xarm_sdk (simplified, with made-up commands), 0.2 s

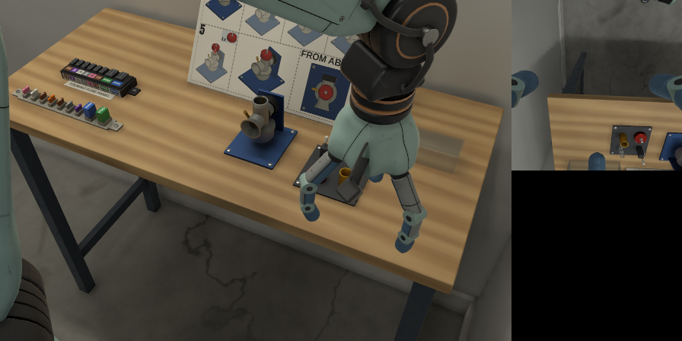R 360 -154 1081, 0 0 -100, 22 98 0, 105, tips 0 -64 147, 51 30 147, -51 30 147. Base. Camera -19 -341 1556, 51 48 -71, 66 -75 -3
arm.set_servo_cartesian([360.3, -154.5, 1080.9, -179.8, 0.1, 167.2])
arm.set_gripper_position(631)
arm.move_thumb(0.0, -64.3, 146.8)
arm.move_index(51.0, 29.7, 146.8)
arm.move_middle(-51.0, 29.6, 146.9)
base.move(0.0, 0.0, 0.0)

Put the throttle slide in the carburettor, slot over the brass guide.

arm.set_servo_cartesian([397.0, -132.0, 1064.9, -180.1, 0.5, 156.7])
arm.set_gripper_position(522)
arm.move_thumb(0.0, -56.3, 146.8)
arm.move_index(41.0, 23.7, 146.8)
arm.move_middle(-41.0, 23.6, 146.9)
base.move(-0.1, 0.0, 0.0)
